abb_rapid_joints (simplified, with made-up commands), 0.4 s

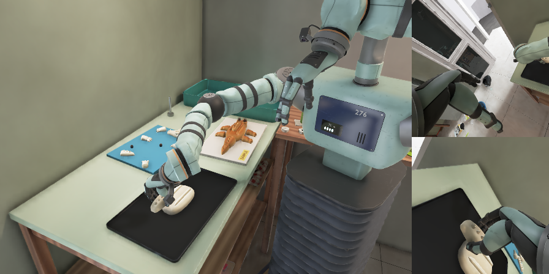R joints 82 38 -69 62 104 -137 154, 608 -262 934, -20 -7 -98, 34 -94 0, 31, tips 13 16 105, 18 59 105, 3 60 105. L joints 141 51 -90 96 130 -98 104, 467 27 1265, 0 0 -100, -100 0 0, 81, tips 13 10 103, 18 -89 104, 3 -90 105. Torso joints 244. Base. Camera 936 278 1474, -60 -65 -47, -74 67 2
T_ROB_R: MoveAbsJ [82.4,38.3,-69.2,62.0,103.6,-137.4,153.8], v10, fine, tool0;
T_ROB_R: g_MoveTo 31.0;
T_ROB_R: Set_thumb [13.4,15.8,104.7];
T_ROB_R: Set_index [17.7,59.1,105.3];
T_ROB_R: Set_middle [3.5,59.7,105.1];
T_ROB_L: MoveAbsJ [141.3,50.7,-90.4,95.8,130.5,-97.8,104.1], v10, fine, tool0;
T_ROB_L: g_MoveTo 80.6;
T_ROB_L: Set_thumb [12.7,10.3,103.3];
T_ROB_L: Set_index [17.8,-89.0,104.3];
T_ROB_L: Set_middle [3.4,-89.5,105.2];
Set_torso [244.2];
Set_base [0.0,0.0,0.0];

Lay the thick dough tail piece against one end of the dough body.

T_ROB_R: MoveAbsJ [81.9,37.1,-68.9,60.8,101.7,-136.0,152.8], v30, fine, tool0;
T_ROB_R: g_MoveTo 16.3;
T_ROB_R: Set_thumb [13.8,21.2,103.3];
T_ROB_R: Set_index [17.6,56.0,104.4];
T_ROB_R: Set_middle [3.5,57.1,104.3];
T_ROB_L: MoveAbsJ [141.3,50.8,-90.3,95.8,130.5,-97.8,104.1], v10, fine, tool0;
